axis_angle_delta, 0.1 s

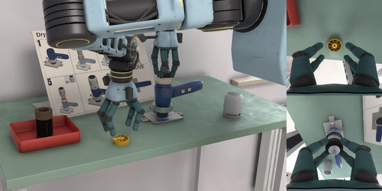R 476 40 157, 0 0 -100, 96 -27 0, 26, tips 19 -21 130, 19 21 130, -19 21 131, -19 -21 131. L 379 257 51, 0 0 -100, 0 -100 0, 53, tips 19 35 131, 19 -35 131, -19 -35 131, -19 35 131. Base. Camera -477 777 477, 78 -54 -32, -56 -83 3

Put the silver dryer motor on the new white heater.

right position: 0.0 0.0 0.0; gripper: 2.9; thumb: 0.0 -0.1 0.0; index: 0.0 0.1 0.0; middle: 0.0 0.2 0.0; ring: 0.0 -0.1 0.0
left position: 0.2 -0.1 -1.9; rotation: 0.60 0.79 0.11 0.1; gripper: 5.3; thumb: 0.0 0.0 0.0; index: 0.0 0.0 0.0; middle: 0.0 0.0 0.0; ring: 0.0 0.0 0.0
base: 0.0 0.0 0.0
